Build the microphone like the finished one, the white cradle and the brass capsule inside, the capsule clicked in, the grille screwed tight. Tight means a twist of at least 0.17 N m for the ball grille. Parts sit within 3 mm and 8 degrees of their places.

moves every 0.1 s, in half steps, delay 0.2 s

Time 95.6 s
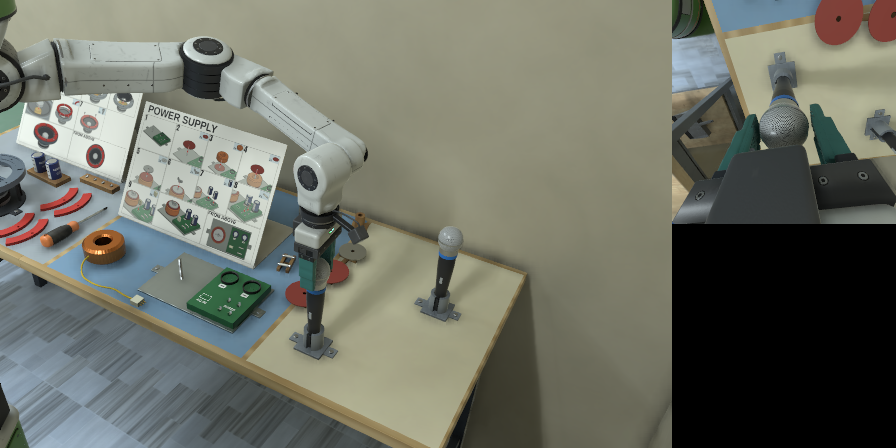C534 R499695489500600500547500589059e443616546

R500498500500412500500
R500498500500390500500e500494500
R498500500500386500500
R500500500500386500500e500492500
R500500500500388500500
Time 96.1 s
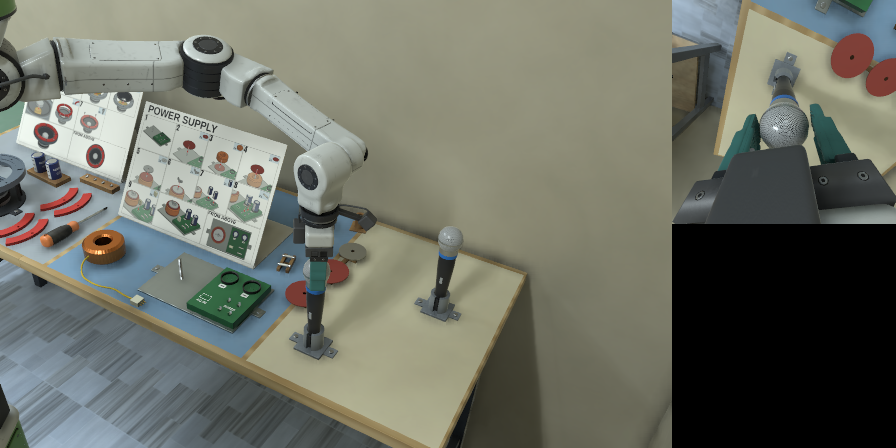C534 R498695489500600500465500594059e443615546

R500498500500388500500
R498500498500386500500e503498496
R500500500502386500500
R500498500500386500500e503492496
R500500500500386500500
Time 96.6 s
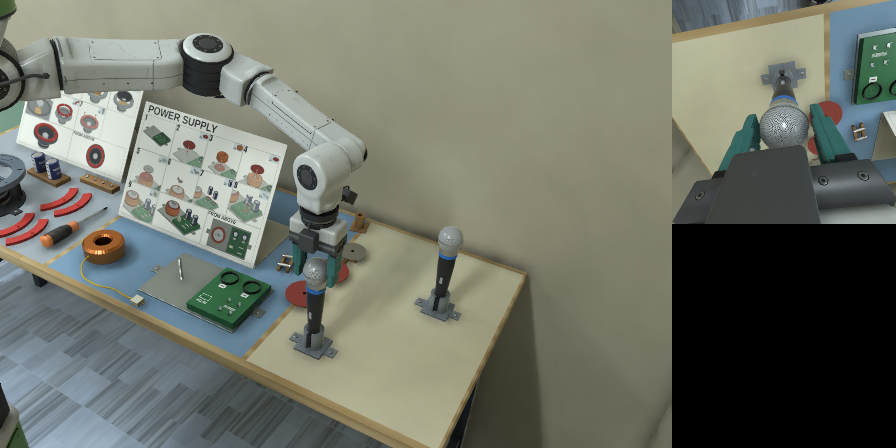C534 R499695489500600500404500528059e443615546

R500500500500388500500
R498502500500388500500e500496500
R500498500500386500500
R500498500500386500500e500494500
R500500500500388500500
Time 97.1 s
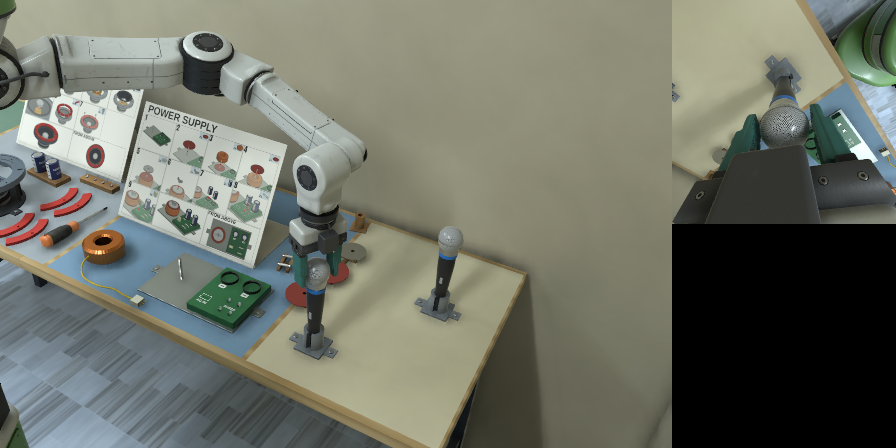C534 R499695489500600500435500424059e443613546

R500500500500388500500e503494496
R500498500500386500500
R500498500500386500500e503492496
R500500500500386500500
R500500500500386500500e500492498
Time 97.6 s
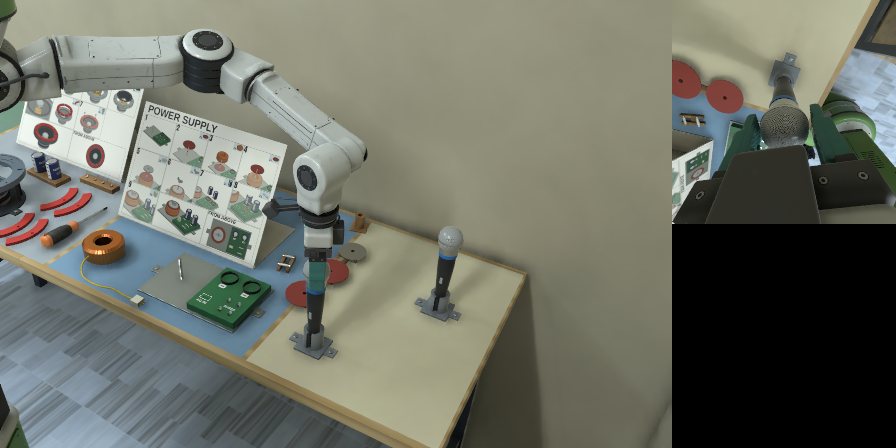C534 R499695489500600500531500405059e444612546

R498498500500388500500
R500500500500388500500
R500502500500386500500e500496498
R500500500500386500500
R498498498500388500500e500490498
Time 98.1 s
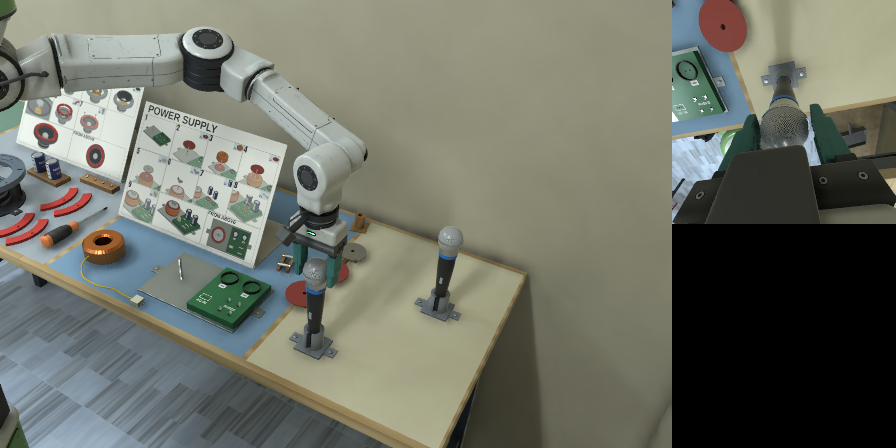C534 R499695489500600500598500479059e444611545

R498500498500388500500
R500498500500394498460e502488498
R500498500500430498460
R500498500500468500460
R500500500
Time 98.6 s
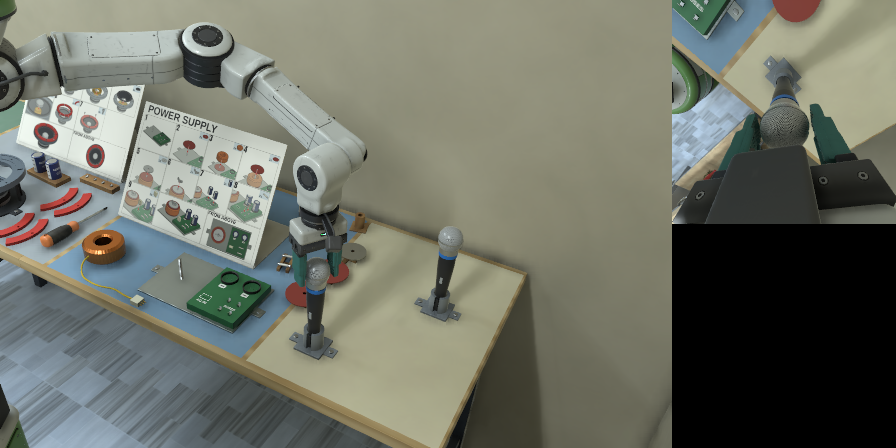C534 R498695489500600500582500557059e444609545

hold
R500500500500500500460
R500500500500500500490
R500500500500500500490
R500500500500500500490
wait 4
R498502500
hold
hold
R500502502500516500500
R500502502500536500500
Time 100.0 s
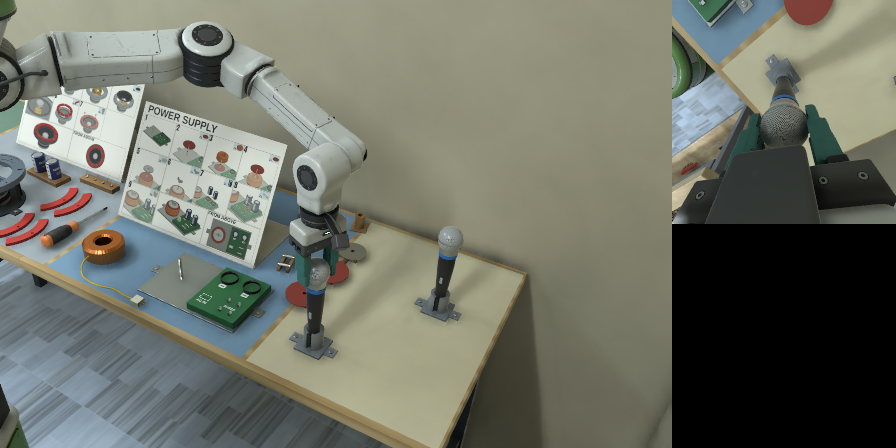C534 R498695489500600500581500559050e444609545

R500504500500568500500e500504500
R498504500500596500500
R498504500500610500500e500508502
R500504502500612500500
R500502502500612500500e500506502
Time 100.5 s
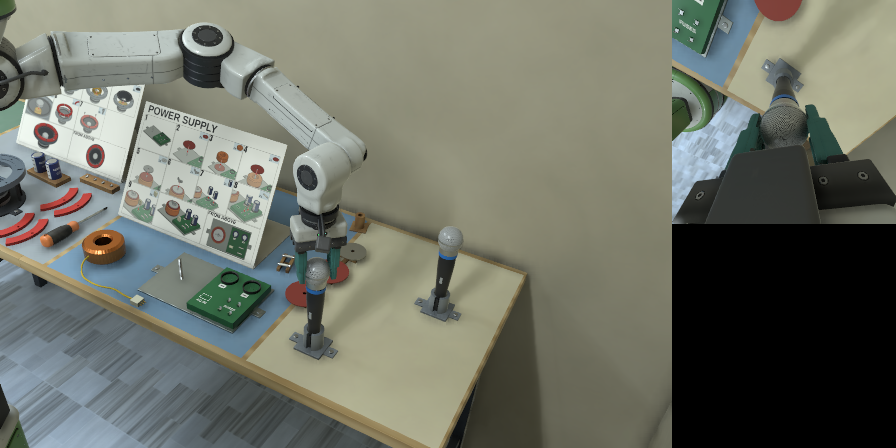C534 R498695489500600500600500498050e444610545

R500502500500612500500
R500502500500612500500e500506500
R498502500500612500500
R498502502500612500500e500504502
R500502500500612500500
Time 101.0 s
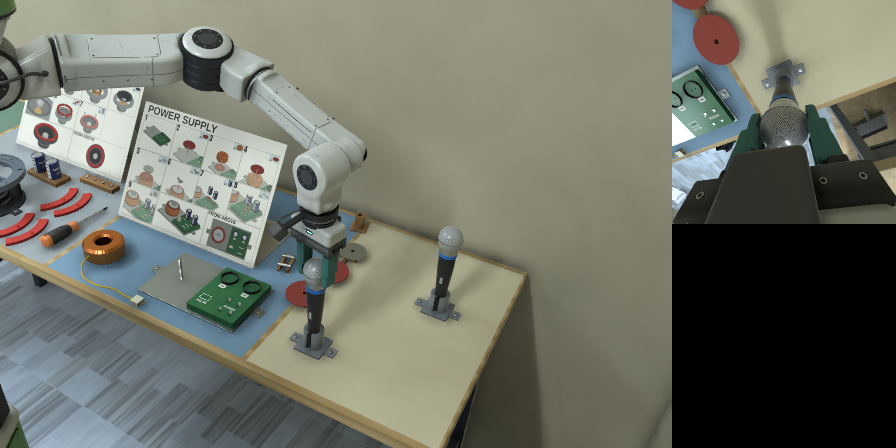C534 R498695489500600500559500419050e443612546

R500502500502612500500
R500502500500612500500e500504500
R500502502500612500500
R500502502500612500500
R500502502500610500500e500502500
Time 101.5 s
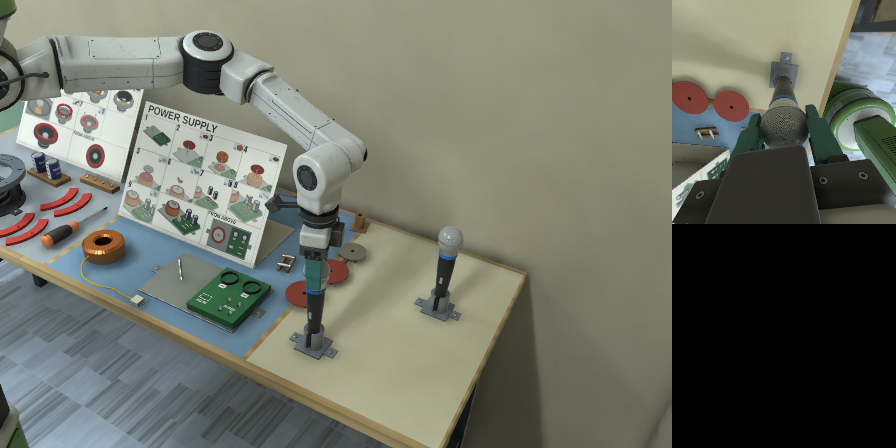C534 R498695489500600500453500412050e443613546

R500502500500610500500
R500502500500612500500
R498502500500612500500e497504504
R498502500500612500500
R500502500500612500500e500504500
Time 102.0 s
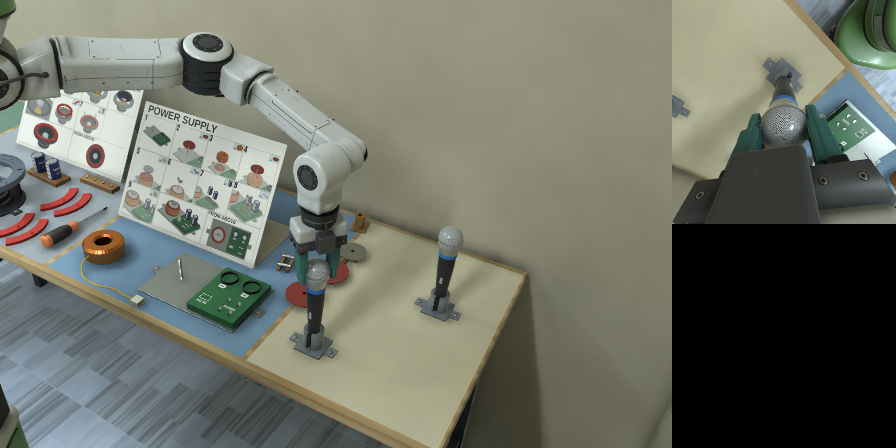C534 R498695489500600500401500483050e443615546

R500502500500610500500
R500502502500610500500e500500500
R498502502500612500500
R500502500500612500500
R500502500500612500500e500502500
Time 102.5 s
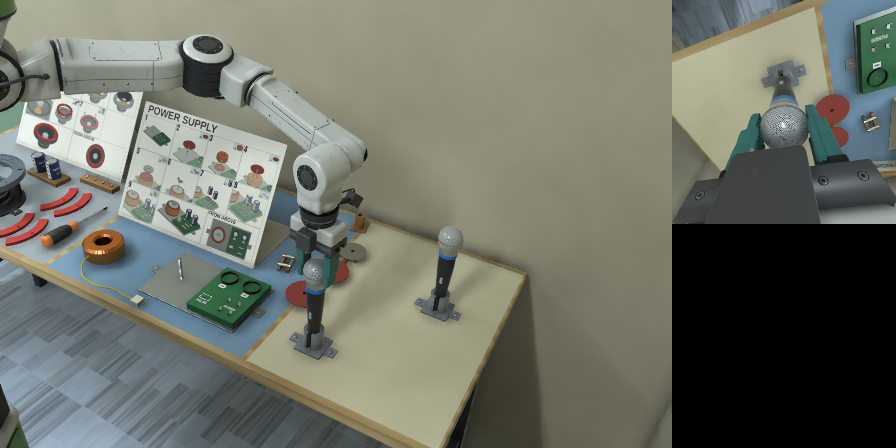C534 R498695489500600500442500581050e443615547

R500502500500612500500
R498502500500612500500e500500500
R498502500500604500510
R498502500500566500500
hold
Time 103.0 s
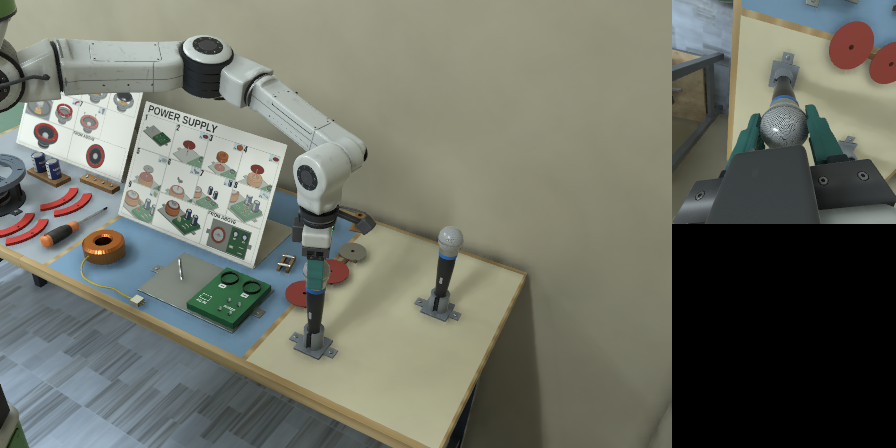C534 R498695489500600500528500596050e443616547

R500502500500504500500
hold
R500498500
hold
hold
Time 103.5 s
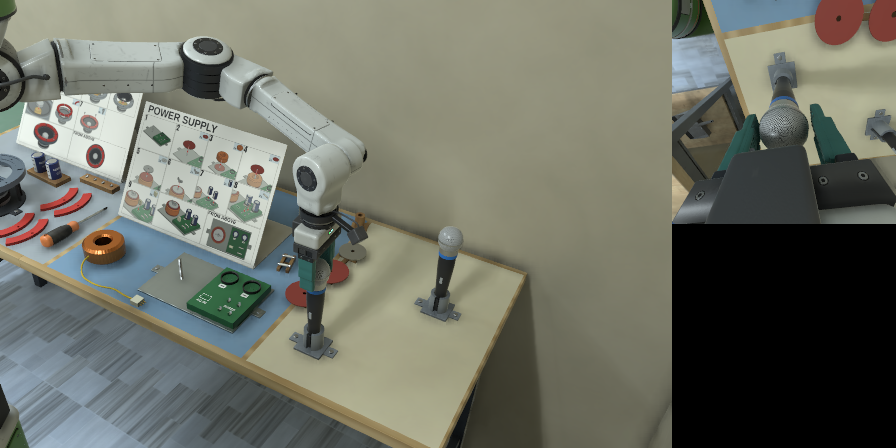C534 R498696489500600500547500588060e443616547

hold
R500500500500454500500e503496496
R500500500500408500500
R500500500500388500500e503496496
R498500500500386500500
R500498500500386500500e500494500
R500498500500388500500
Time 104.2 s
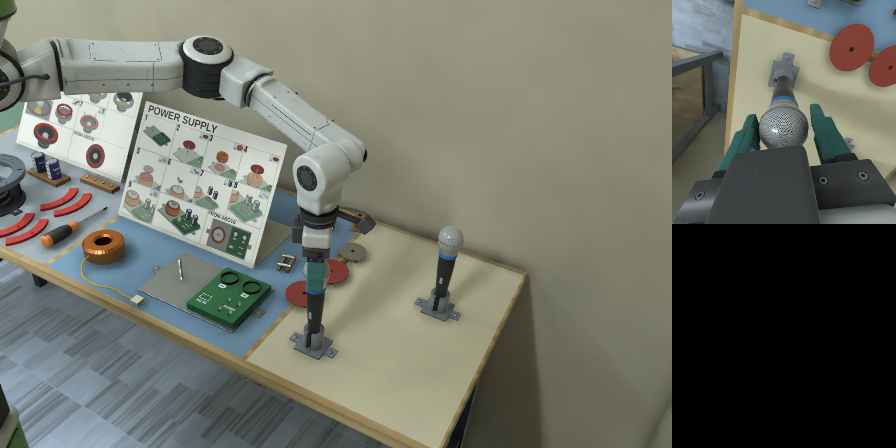C534 R498696489500600500475500597060e443616547

R500498500500388500500e500494500
R500500498500386500500
R500500500500386500500e500494500
R500500500500386500500
R500498500500386500500
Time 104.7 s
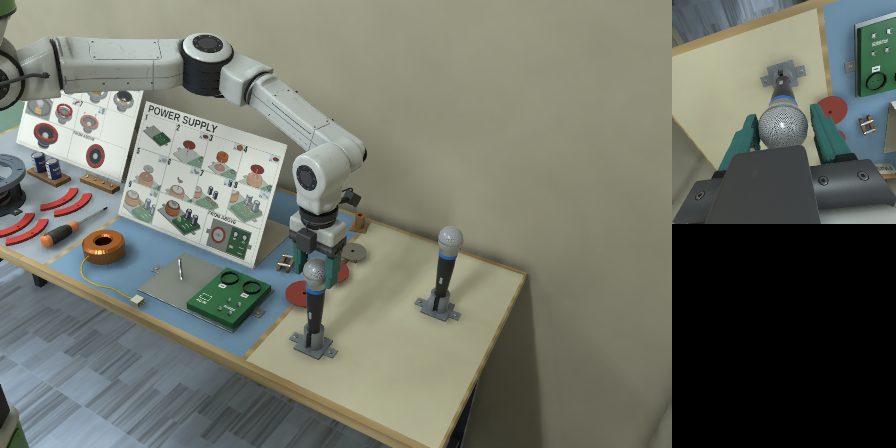C534 R498696489500600500407500538060e443615546

R498500500500386500500e500494500
R500500500500388500500
R500498500500388500500e503496496
R500500500500386500500
R500500500500386500500e500492498
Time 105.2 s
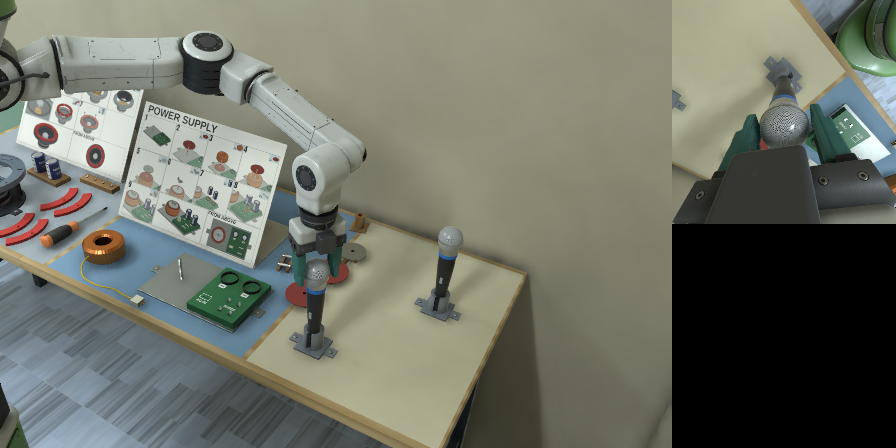C534 R498696489500600500420500440060e443614546

R500500500500386500500
R500498500500388500500e503494496
R498500500500388500500
R500498500500386500500e500492498
R500498500498386500500
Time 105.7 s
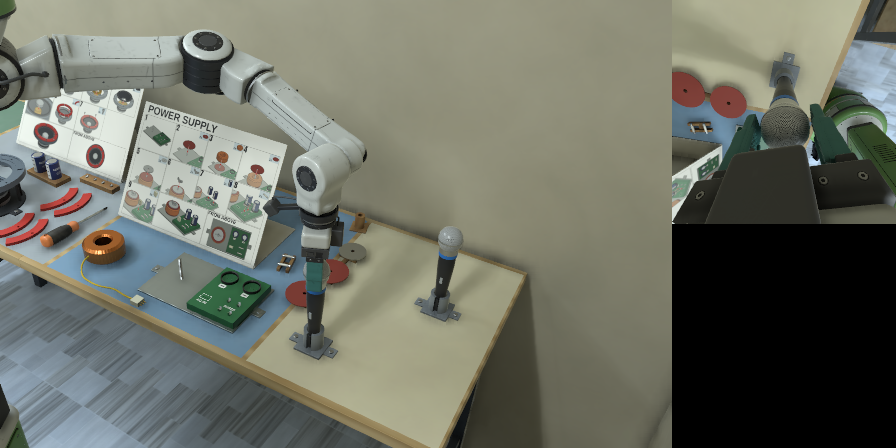C534 R498696489500600501521501402060e443613546

R500500500498386500500e502496498
R498502500500386500500
R500498500500388500500e503492496
R500500500500388500500
R500500500500386500500e500492498
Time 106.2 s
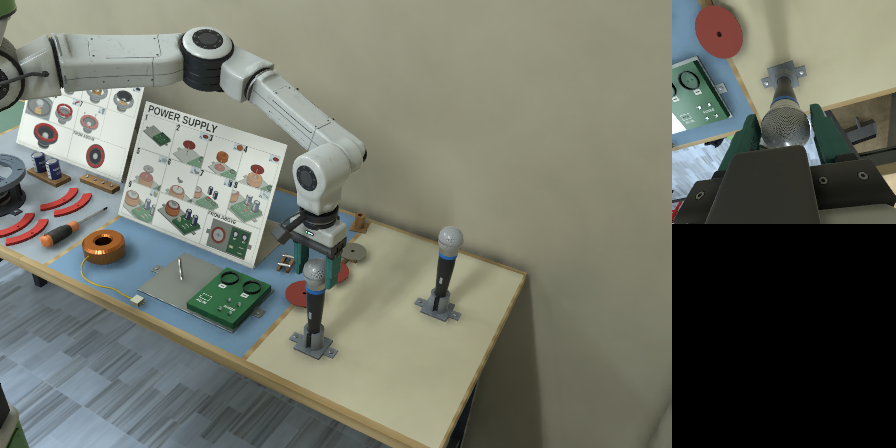C534 R498696489500600500591500459060e444611546

R500500498500386500500
R500498498500394500460e501488496
R500500500500430500460
R500498500500470500460
R498500500500492500500
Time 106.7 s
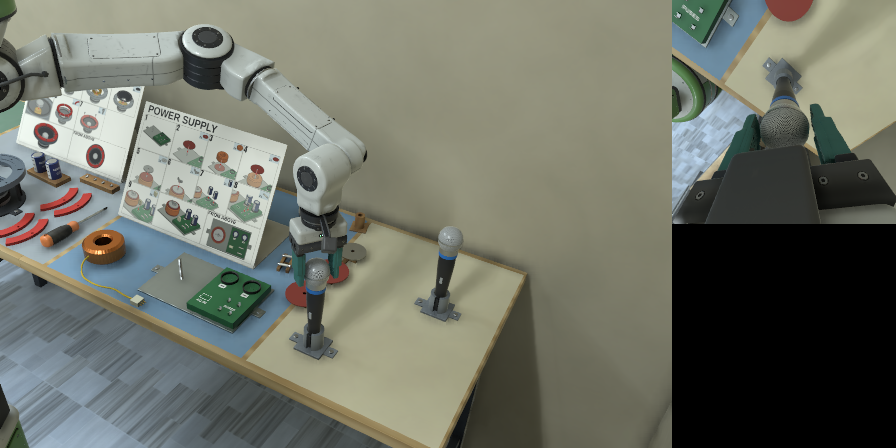C534 R498695489500600500585500553060e444609545

R500498500500498500460
R500500500500500500490
R500500500500500500490
R500500500500500500490
hold
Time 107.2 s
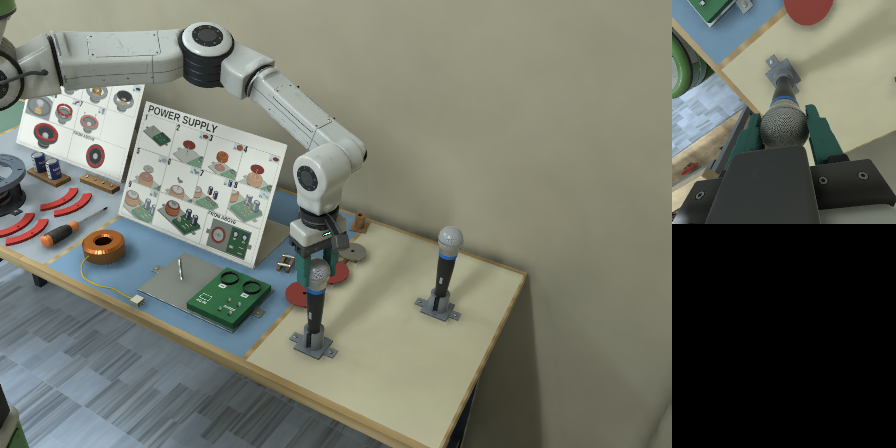C534 R498696489500600500581500559050e444609545

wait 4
R500500500500516500500
R500502500500536500500
R500502500500568500500
R500502500500594500500e500502500
R500502500500608500500
R498502500500612500500
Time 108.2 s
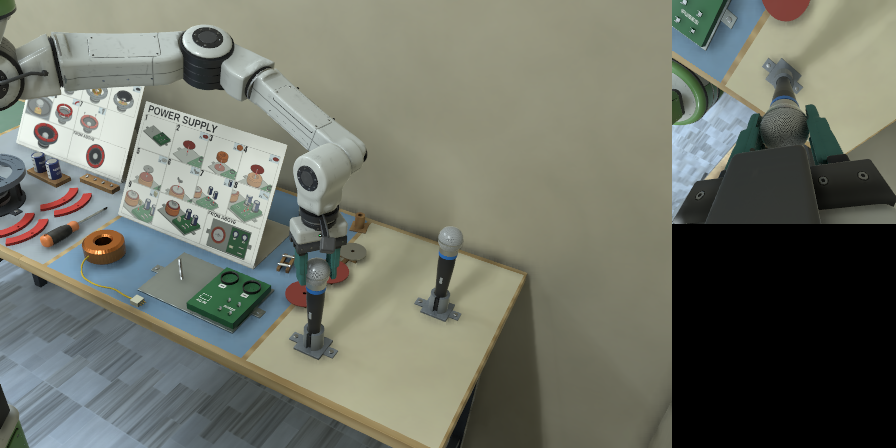C534 R498696489500600500598500518050e444610545

R498502500500612500500e500508502
R498502500500612500500
R498502500500612500500e500506502
R498500500500612500500
R500500500500612500500e500502500
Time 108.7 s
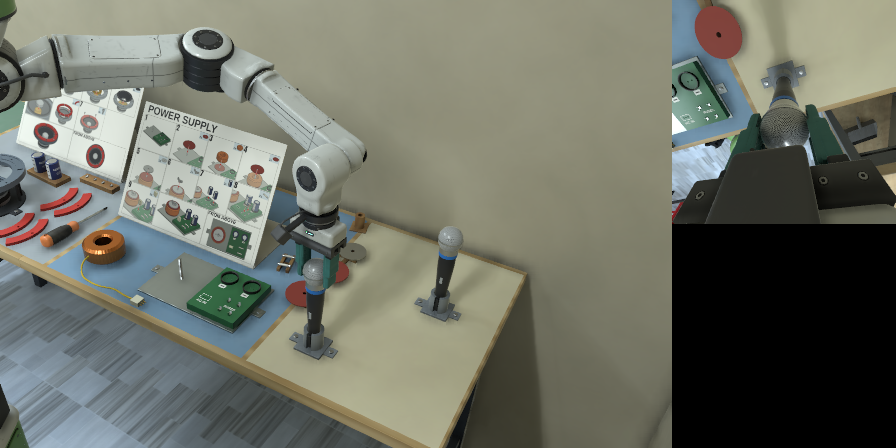C534 R498696489500600500559500419050e444612546

R500500502500612502500
R500500500500610500500e500500500
R498500500500610500500
R498500500500612500500
R500500502500612500500e502504498
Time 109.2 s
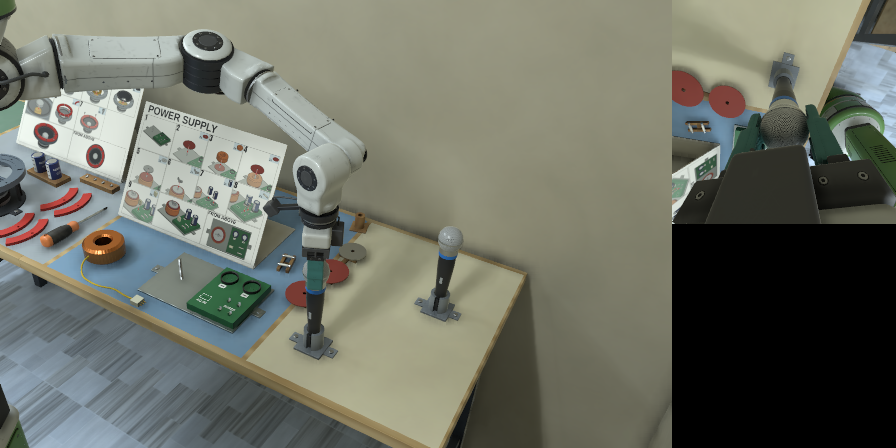C534 R498696489500600500472500404050e443613546

R500500502500610500500
R500500500500610500500
R500500500502612500500e498500500
R500500500500612500500
R500500500500612500500e500500500
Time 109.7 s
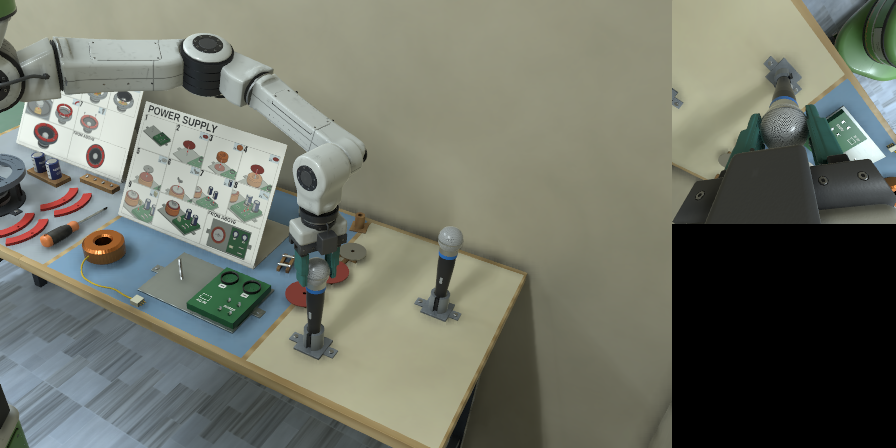C534 R498696489500600500404500473050e443615546

R498500500500610500500
R498500500500610500500e500504502
R498500500500612500500
R500500500500612500500e503500496
R500500500502612500500
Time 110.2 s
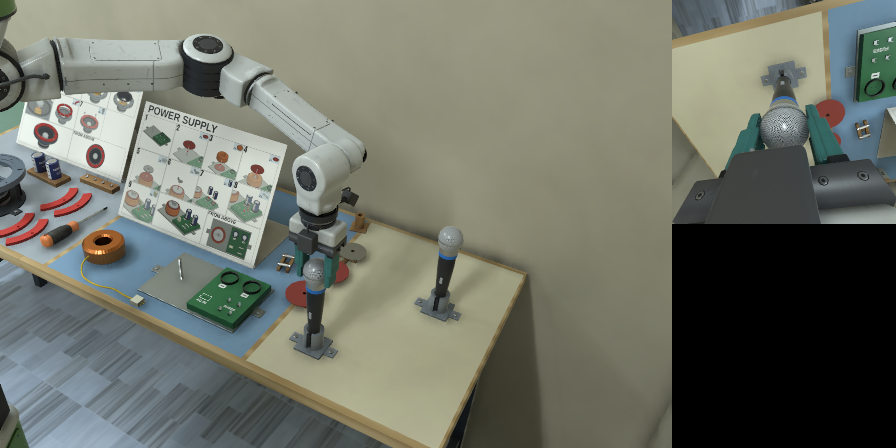C534 R498696489500600500426500567050e443616547

R500500500502612500500
R500500502500610500500e500502500
R500500502500610500500
R500500500500604500510
R500500500502566500500e500498498
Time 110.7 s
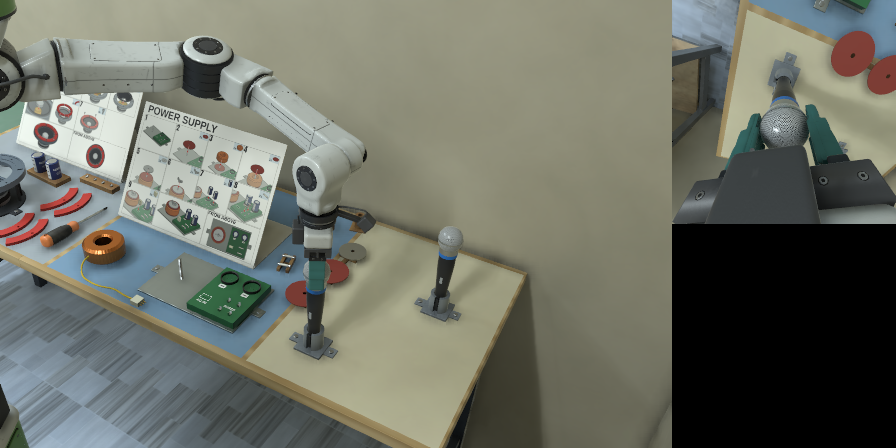C534 R498696489500600500518500598050e443616547

R500500500502526500500
hold
hold
hold
hold
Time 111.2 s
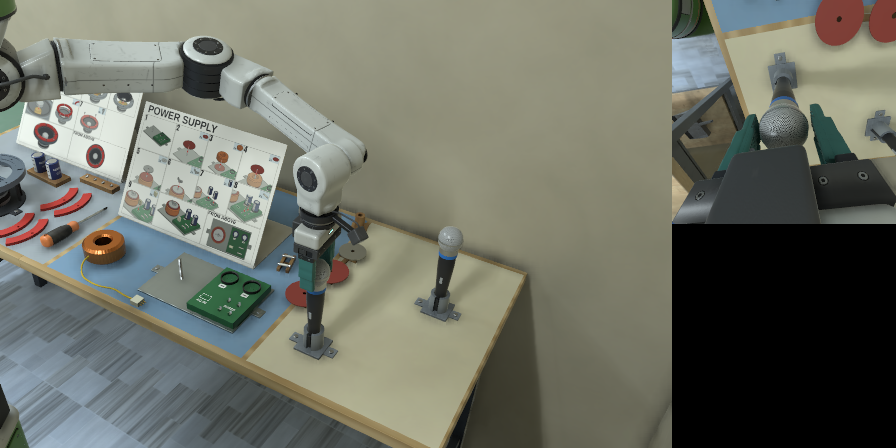C534 R498696489500600500546500589060e443616546

hold
R500498500500460500500
R500498500500420500500e500498500
R500500500500404500500
R500500500500402500500e500496500
R498500500500402500500
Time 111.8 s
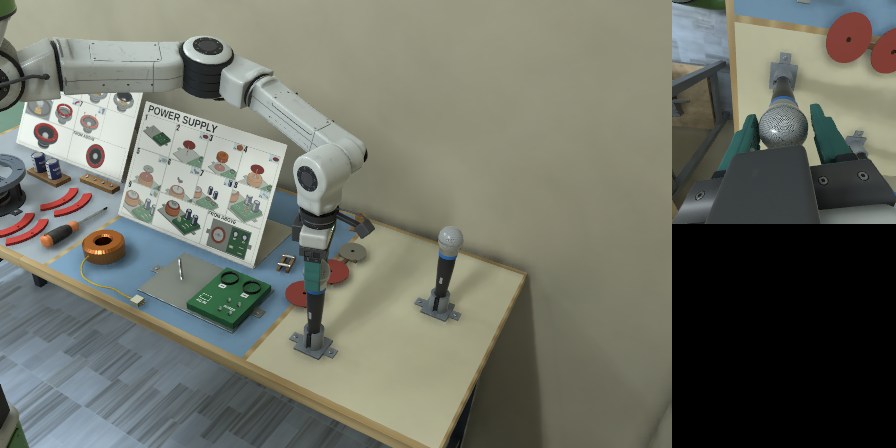C534 R498696489500600500503500600060e443616546

R498498500500402498500
R500500500500402498500e502496498
R500500500500402500500
R500498498500404500500e500494498
R500498500500404500500
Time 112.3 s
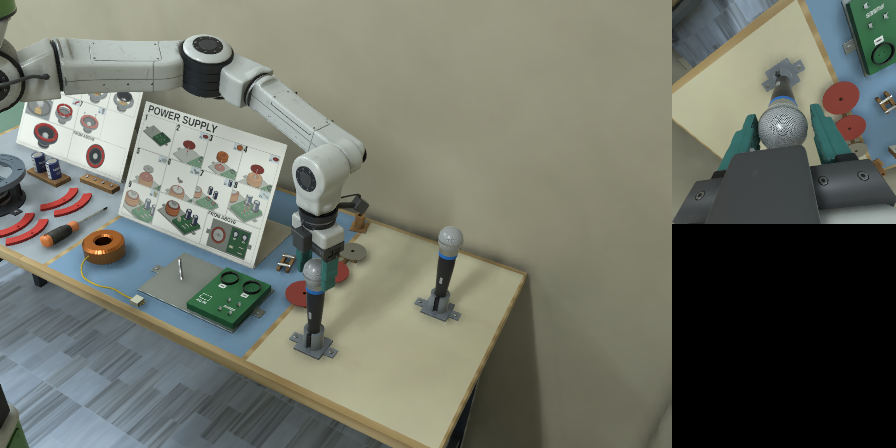C534 R498696489500600500423500564060e443615547

R500500500500402500500e503496496
R500502500500408500460
R500498500500438500460
R500498500500472500460
hold
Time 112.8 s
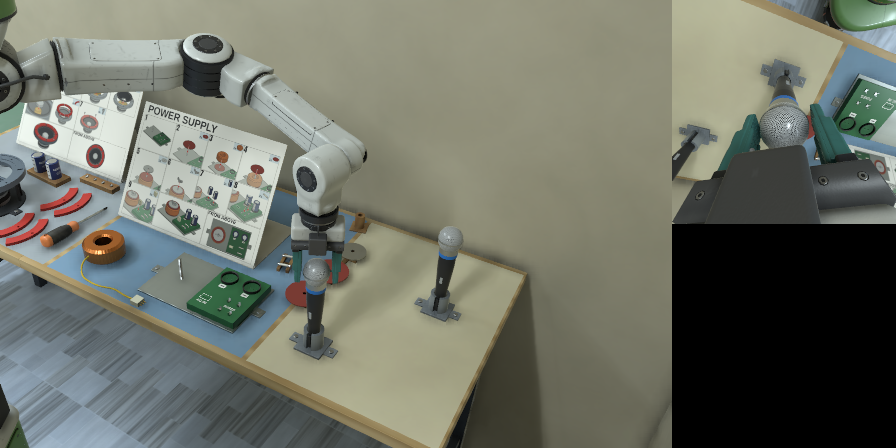C534 R498696489500600500400500491060e443615546

hold
hold
hold
R498500500500500500460
R498500500500500500490
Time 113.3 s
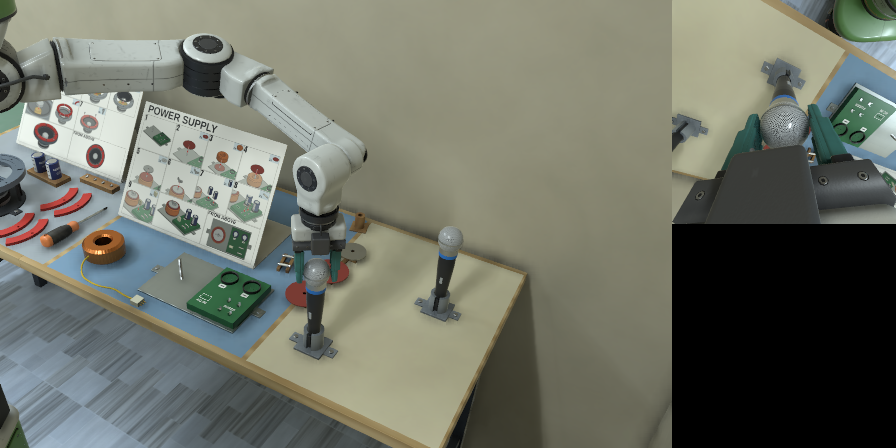C534 R498696489500600500401500488050e443615546

R500500500500500500490
R500500500500500500490
hold
R500500500500502500500
R500500500500516500500
R500500500500534500500e500500500
R498500500500564500500
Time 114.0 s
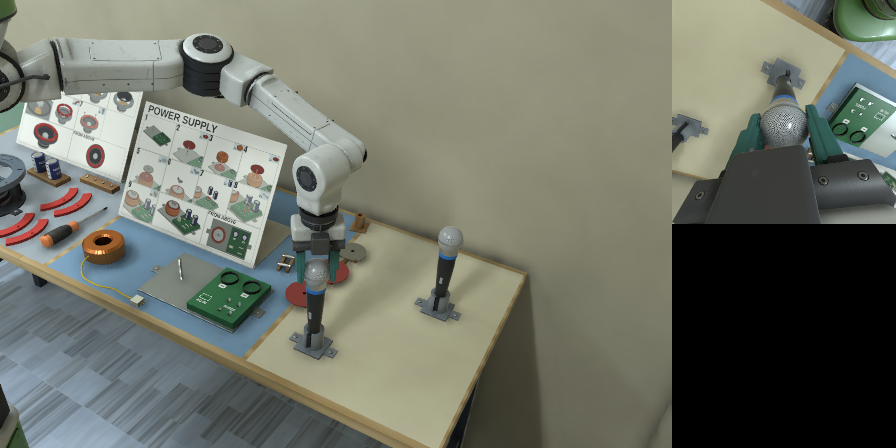C534 R498696489500600500400500492050e443615546

R498500500500590500500e500500500
R498500500500602502500
R500500500500602502500e500500498
R498500500500604500500
R498500500502604500500e500502498
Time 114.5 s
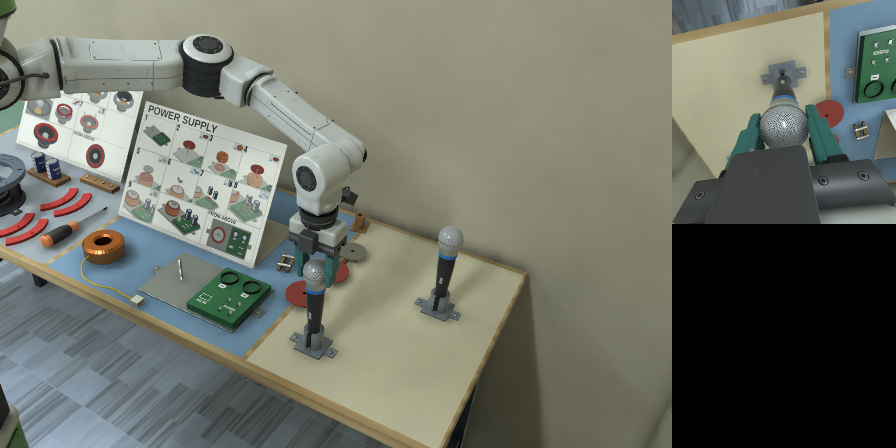C534 R498696489500600500423500564050e443615547

R498500500502604500500
R500500500502604500500e500500498
R500500502500604502500
R500500502500598502500e500500500
R498500502500566500500
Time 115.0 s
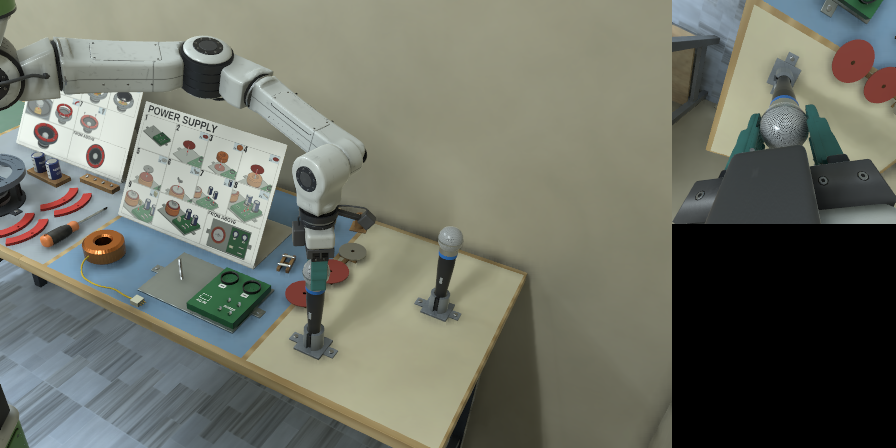C534 R499696489500600500505500600051e443616546

hold
R500500502
hold
R500500500500502500518
hold
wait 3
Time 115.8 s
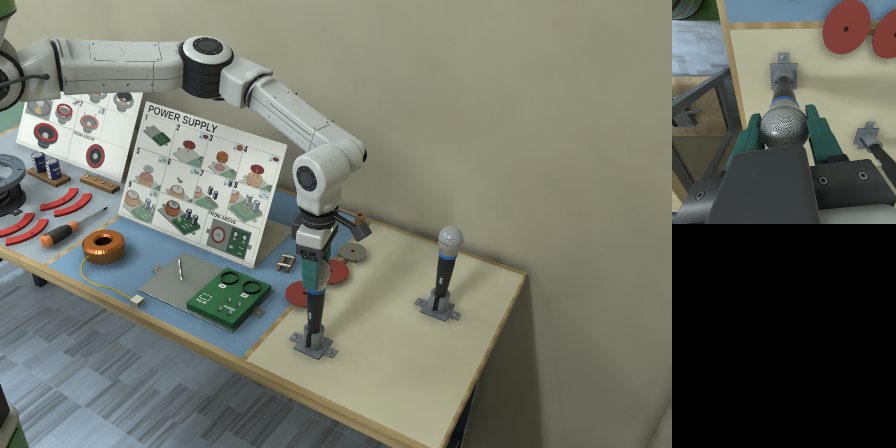C534 R498696489500600500533500594050e443616547

R500500500
hold
hold
R500494500500500500507
R500474500
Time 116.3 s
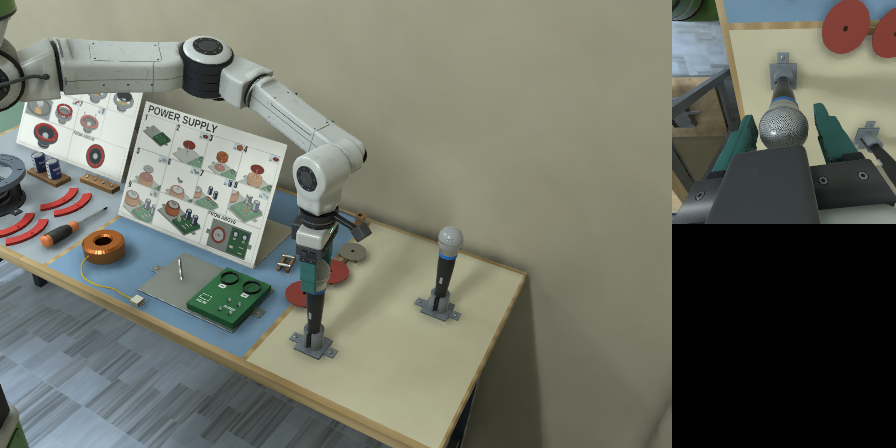C534 R498696489500600500534500594068e443616547

R500448500
R500422500e501452506
R500410500
R500420500
R498444500
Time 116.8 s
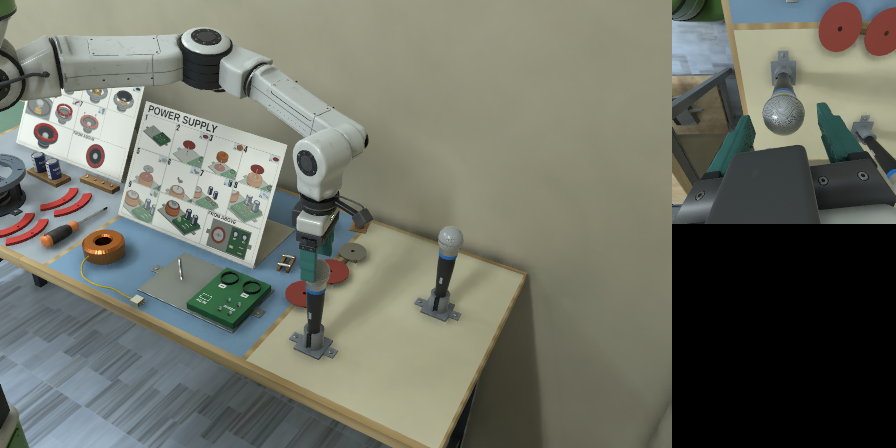C534 R498681489500600500534500594075e443608548

R500470500
hold
hold
R498500498
hold
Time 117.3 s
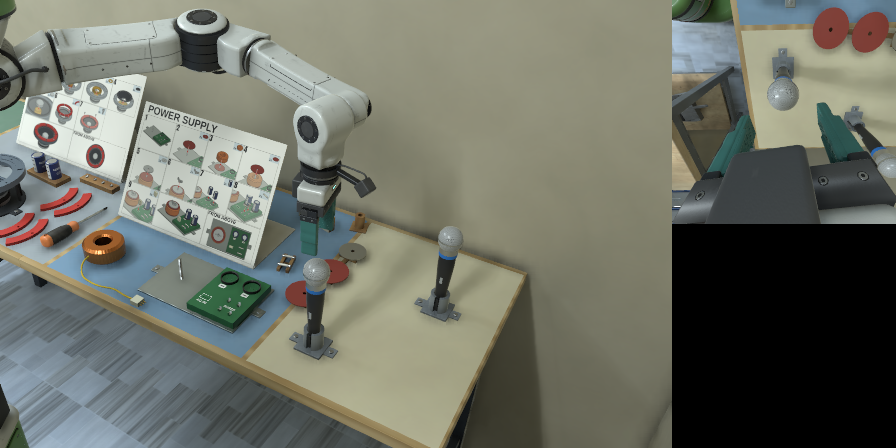C534 R498673489500600500534500594075e442604549

hold
hold
hold
hold
hold
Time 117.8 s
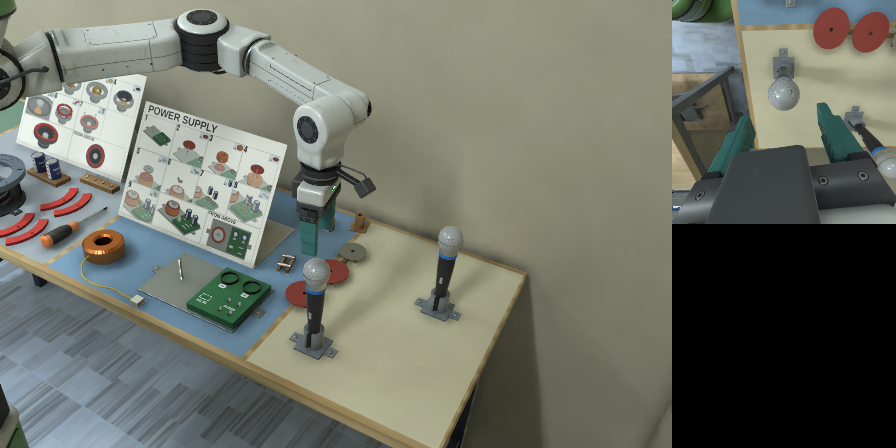C534 R498673489500600500534500594075e442604549

hold
hold
hold
hold
hold
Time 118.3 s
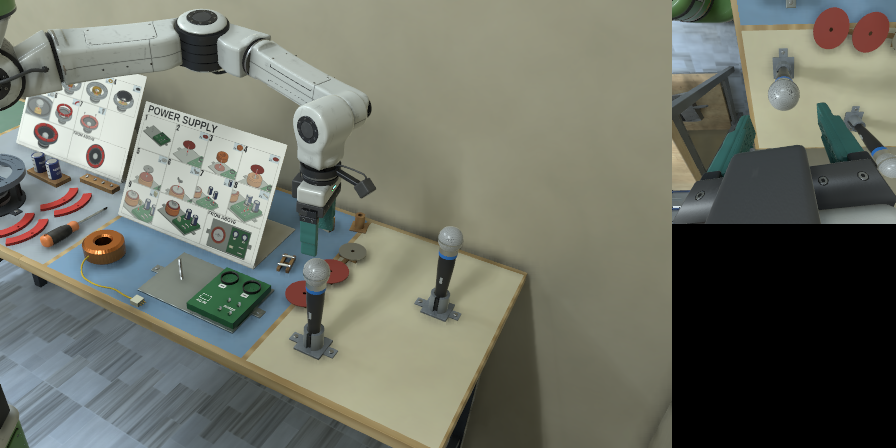C534 R498673489500600500534500594075e442604549

done
